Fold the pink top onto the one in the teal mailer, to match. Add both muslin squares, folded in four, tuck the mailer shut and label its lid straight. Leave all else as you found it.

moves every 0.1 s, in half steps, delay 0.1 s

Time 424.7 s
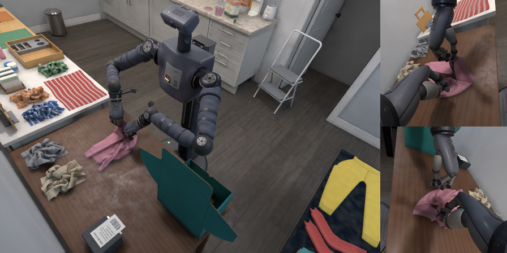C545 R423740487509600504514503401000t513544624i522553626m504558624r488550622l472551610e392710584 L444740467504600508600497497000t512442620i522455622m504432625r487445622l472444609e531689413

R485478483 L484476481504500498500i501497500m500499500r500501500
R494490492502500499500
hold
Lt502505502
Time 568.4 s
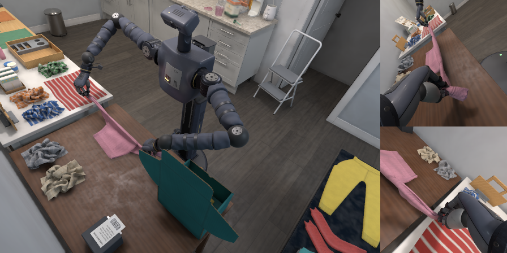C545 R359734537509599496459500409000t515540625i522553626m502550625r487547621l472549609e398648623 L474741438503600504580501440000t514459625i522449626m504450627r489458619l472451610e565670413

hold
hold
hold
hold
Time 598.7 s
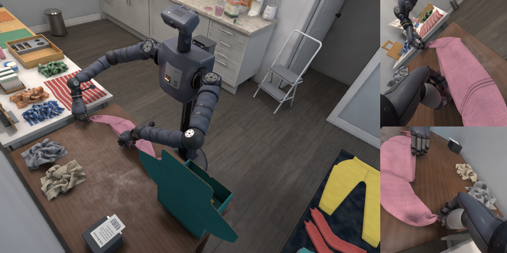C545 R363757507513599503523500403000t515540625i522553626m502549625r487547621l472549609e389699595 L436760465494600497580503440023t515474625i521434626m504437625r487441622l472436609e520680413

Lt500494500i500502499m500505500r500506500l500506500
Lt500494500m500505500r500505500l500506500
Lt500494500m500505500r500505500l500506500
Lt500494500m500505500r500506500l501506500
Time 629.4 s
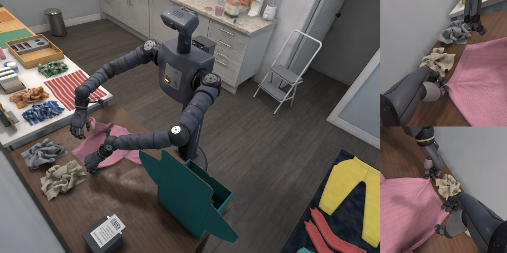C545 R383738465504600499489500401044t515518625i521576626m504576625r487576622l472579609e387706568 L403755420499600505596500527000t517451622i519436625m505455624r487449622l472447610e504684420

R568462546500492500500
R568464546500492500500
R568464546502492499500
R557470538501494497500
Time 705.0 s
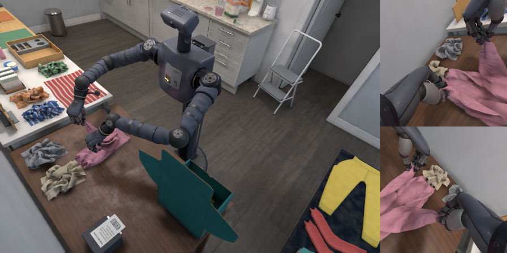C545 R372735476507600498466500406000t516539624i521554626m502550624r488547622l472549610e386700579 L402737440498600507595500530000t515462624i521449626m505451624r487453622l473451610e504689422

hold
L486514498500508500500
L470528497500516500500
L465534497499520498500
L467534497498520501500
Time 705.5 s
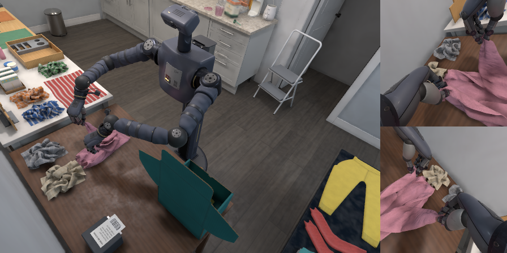C545 R372735476507600498466500406000t516539624i521554626m502550624r488547622l472549610e386700579 L397741439499600507597500523000t515461624i521449626m505451624r487453622l473451610e500690425

L476530497498516501500
L487528497500510500500
L492526497500508500500
L492526497500510500500
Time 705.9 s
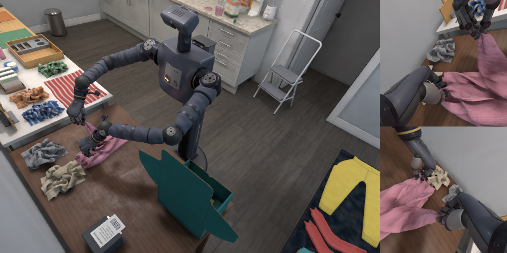C545 R372735476507600498466500406000t516539624i521554626m502550624r488547622l472549610e386700579 L393748439500600507599499512000t515461624i521449626m505451624r487453622l473451610e496693428

L491526496500510500500
L489524496499508503500
L495516498
L499506498500502500500
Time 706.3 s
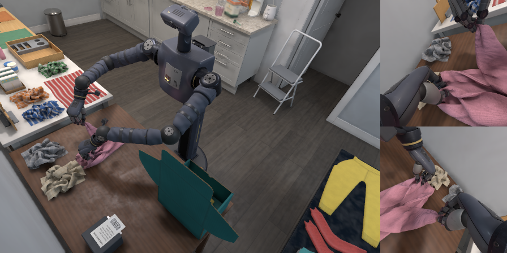C545 R372735476507600498466500406000t516539624i521554626m502550624r488547622l472549610e386700579 L391753438500600507600500506000t515461624i521449626m505451624r487453622l473451610e494694430

hold
hold
hold
Lt505464481i497523489m500507496r500498500l499497500
Lt502485493i499505497m499494499r500492500l497487501
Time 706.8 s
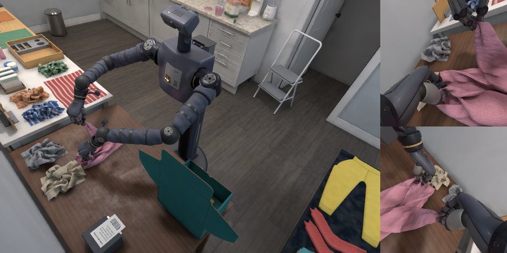C545 R372735476507600498466500406000t516539624i521554626m502550624r488547622l472549610e386700579 L391753438500600507600500505000t515462624i521449626m505451624r487453622l473451610e494695431

Lt500512500i500483500m499484500r498473502l497477501
Lt500522501i499478500m500479501r499473500l501474499
Lt500526501i499478499m500483501r501481499
Lt500515500m500487501l501492499
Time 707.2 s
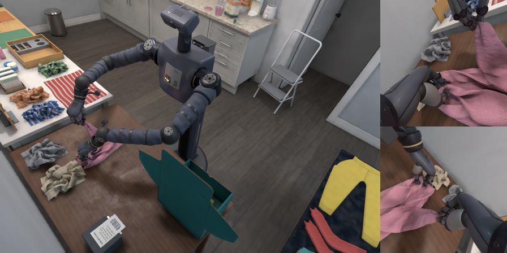C545 R372735476507600498466500406000t516539624i521554626m502550624r488547622l472549610e386700579 L391753438500600507600500505018t515469624i521436626m504436624r486431623l470430611e494695431

Lt500504499i500495499l500497500
Lt500499500r500499500l500499500
Lm500499500
hold
hold
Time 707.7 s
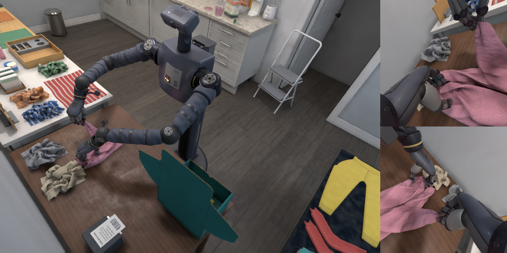C545 R372735476507600498466500406000t516539624i521554626m502550624r488547622l472549610e386700579 L391753438500600507600500505044t515483624i521423625m504424625r487423622l472421609e494695431

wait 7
L503494501
L504484500500498500500
L506476499e505484488
L506474499500498500500e507482487
L511472499500496500500
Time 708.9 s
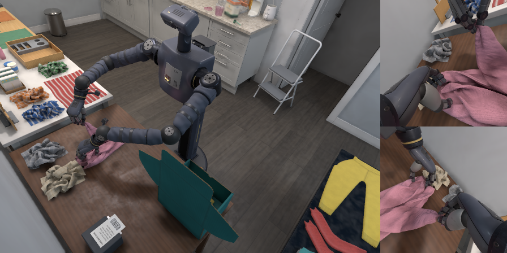C545 R372735476507600498466500406000t516539624i521554626m502550624r488547622l472549610e386700579 L392750438500600507600500506044t515483624i521423625m504424625r487423622l472421609e495692428

L520470499500494500500
L525466496500492500500
L527466495500490500500
L521472498500492500500
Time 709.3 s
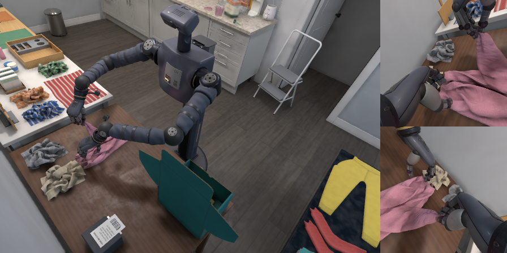C545 R372735476507600498466500406000t516539624i521554626m502550624r488547622l472549610e386700579 L395744437499600507599500510044t515483624i521423625m504424625r487423622l472421609e499690425

hold
R500500500
hold
L500500500
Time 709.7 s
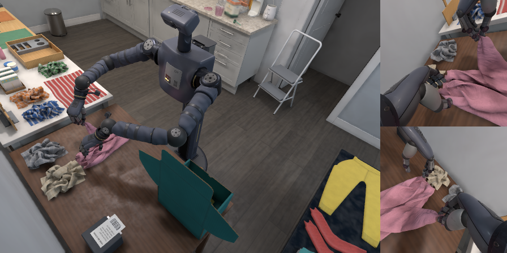C545 R372735476507600498466500406000t516539624i521554626m502550624r488547622l472549610e386700579 L398741437499600506599500514044t515483624i521423625m504424625r487423622l472421609e502689423

R503498492501496502500 L519498506
R506496477499488503500 L547492517502502499500
R509496464498482501500 L568490524502504499500i500501500
R510496462500482500500 L573490526500506500500e560496472
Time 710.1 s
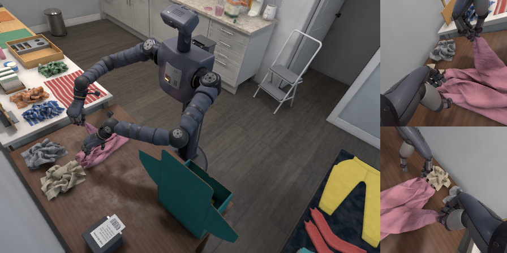C545 R372734473506600498471500404000t516539624i521554626m502550624r488547622l472549610e385700575 L404740439499600507599500513044t515483624i521423625m504424625r487423622l472421609e509690420

R510500462500480500500 L569494535501506502500e556498478
R512508458500478500500 L562500547502506504500e551506485
R512514453500478500500 L559504555500508504500
R513516451500478500500 L559506555500508504500
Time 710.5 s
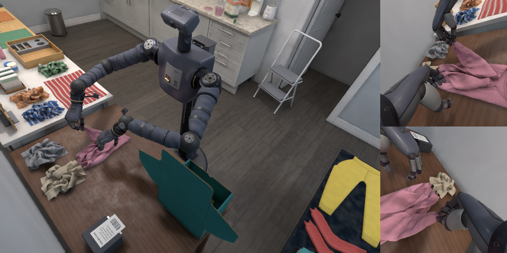C545 R374735465507600499484500401000t516539624i521554626m502549624r488547622l472549610e385701567 L417739446497600507600502509044t515483624i521424625m504424625r487423622l472421609e518690416

R514518453498478501500 L553508552501506506500
R513526460498480501500 L545514549501506506500
R513530464500482500500 L538516548501508506500
R511532465500482500500 L533518548499508507500
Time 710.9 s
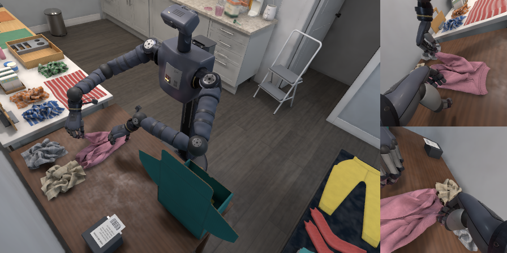C545 R377740454507600500502500400000t517540624i521555627m502549624r488547622l472549610e388703554 L429741459493599507600507503044t515483624i521424625m504424625r487423622l472421609e528696416

R511530468500484500500 L527516540500506504500
R507528479501490502500 L515512526500504504500
R504524485498494501500 L505508515500504504500
R501524488498494501500 L503508514501504502500
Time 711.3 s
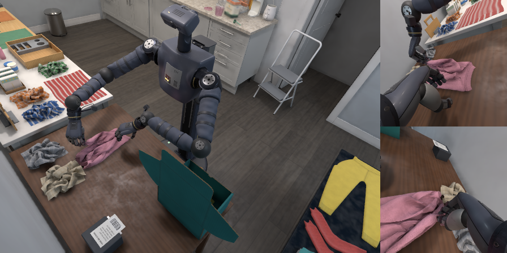C545 R379746448506600501512500401000t517540624i521555627m502549624r488547622l472549610e390704548 L434744466488599507599512499044t515483624i521424625m504424625r487423622l472421609e531699418

R502524490500494500500 L503508514501504502500
R504524489500494500500 L503508514
R502518490500496500500 L502506508499502503500
R500508496500498500500 L500502504
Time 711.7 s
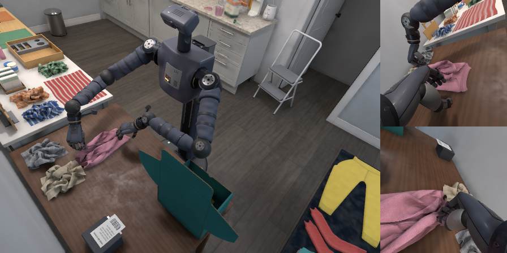C545 R380751446507600501516500401000t517540624i521555627m502549624r488547622l472549610e392705545 L434746469487599508599513497044t515483624i521424625m504424625r487423622l472421609e532701418

hold
hold
hold
hold
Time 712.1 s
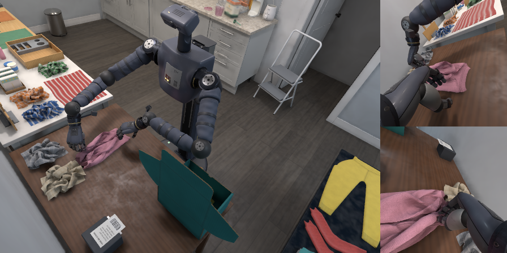C545 R380752446507600501517500401000t517540624i521555627m502549624r488547622l472549610e392705544 L434746470487599508599514496044t515483624i521424625m504424625r487423622l472421609e532701419

hold
R505500493500496500500
R510500484500492500500
R512502480502490499500
R511502481502490499500
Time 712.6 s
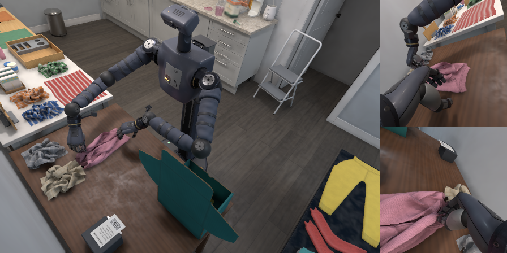C545 R381752444507600501521500402000t517540624i521555627m502549624r488547622l472549610e393705542 L434746470487599508599514496044t515483624i521424625m504424625r487423622l472421609e532701419

R509502487500492500500
R507504492500494500500
R506506495501496502500
R505504493501496502500
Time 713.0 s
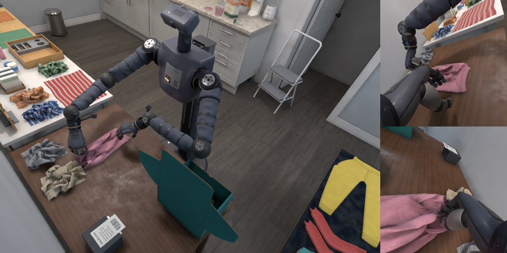C545 R383753441507600502526500404000t517540624i521555627m502549624r488547622l472549610e395704537 L434746470487599508599514496044t515483624i521424625m504424625r487423622l472421609e532701419

R504504496
hold
R500500500
hold
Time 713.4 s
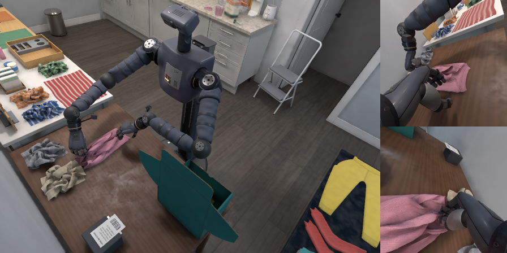C545 R384754440506600503527501404000t517540624i521555627m502549624r488547622l472549610e395704536 L434746470487599508599514496044t515483624i521424625m504424625r487423622l472421609e532701419

hold
Rt504538478i498474487m502491495r500501500l500501500
Rt501522490i499487494m502501499r499508501l498508501
Rt499493500i500509499m501516502r499519501l498520501
Rt498477501i500520499m500522502r499526500l500524500
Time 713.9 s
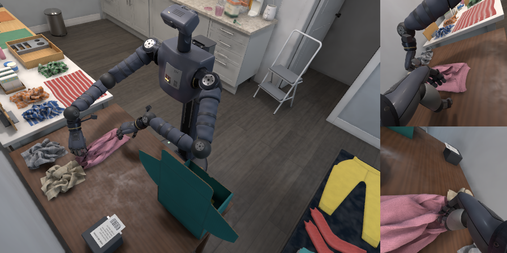C545 R383754440506600502527501404000t517541623i521557626m503554624r487555623l470557611e395704536 L434746470487599508599514496044t515483624i521424625m504424625r487423622l472421609e532701419

Rt498474501i500521499m501523501r501519499
Rt499481500m501515499r501509499l501509499
Rt500494499i500505499m501507499r501506499l501506499
Rr500504500
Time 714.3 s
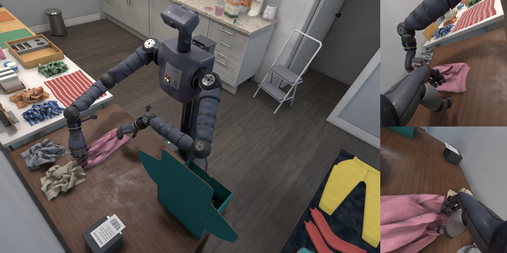C545 R383754440506600502527501404046t515516624i521577625m504576625r488574622l472576610e395704536 L434746470487599508599514496044t515483624i521424625m504424625r487423622l472421609e532701419

Rt500501500i500499500
hold
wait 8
R501496502
R499486503499500498500
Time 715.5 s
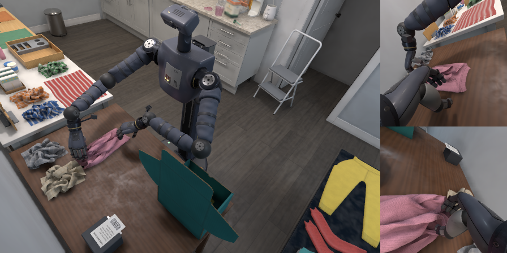C545 R383754440506600502527501404044t515517624i521576625m504577625r488577622l472579609e395704536 L434746470487599508599514496044t515483624i521424625m504424625r487423622l472421609e532701419

R498476505499502498500
R498472505
R499470512498502501500
R497468524500504500500e480490532
